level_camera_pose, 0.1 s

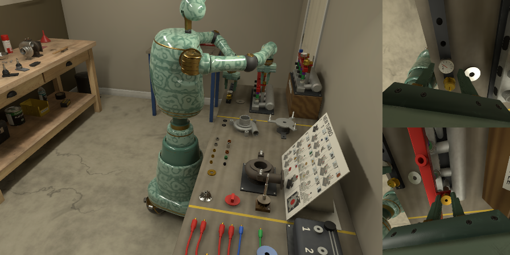R 468 680 1743, 0 100 1, 99 0 -12, 22. L 275 781 1882, 0 100 0, 82 0 -57, 56. Base. Camera 851, 0 50 86, 100 0 0
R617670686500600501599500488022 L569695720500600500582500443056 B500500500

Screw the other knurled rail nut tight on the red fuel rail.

R617670685500600500582500442000
